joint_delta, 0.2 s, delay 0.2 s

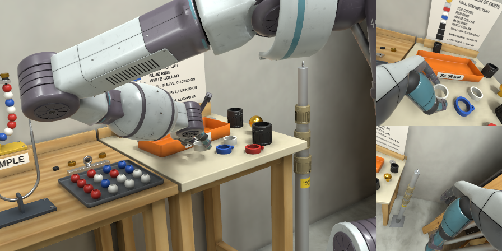R joints 6 106 9 134 70 -55 58, 540 -364 1166, 0 0 -100, 100 0 0, 119, tips 21 -14 152, 30 130 154, 6 130 155. L joints 55 69 -78 121 -6 -48 147, 616 256 868, 44 -56 -70, -78 -62 1, 25, tips 22 -26 153, 22 -88 154, 9 -55 79. Torso joints 526. Camera -815 522 1367, 95 -15 -29, -18 -98 -7

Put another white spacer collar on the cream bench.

R500501501500500500500500t500500500i500500500 L476486503474468510518485t501484497i502515497m500500500
